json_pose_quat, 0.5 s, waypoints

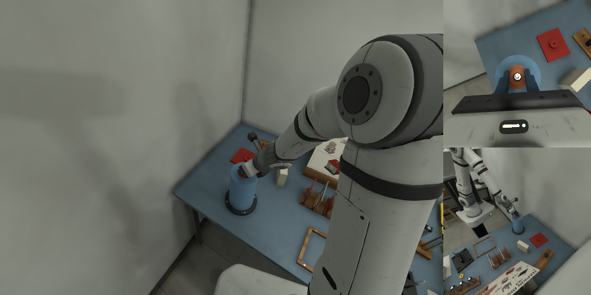R 479 230 237, 33 44 -83, 81 -58 1, 31. Base. Camera 1 175 829, 67 21 -71, 30 -95 0
{"arm": {"position": [0.479, 0.230, 0.237], "rotation": [0.128, -0.852, -0.438, -0.258], "gripper": 0.031}, "base": [0.000, 0.000, 0.000]}

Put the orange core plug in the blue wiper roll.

{"arm": {"position": [0.480, 0.230, 0.233], "gripper": 0.025}}
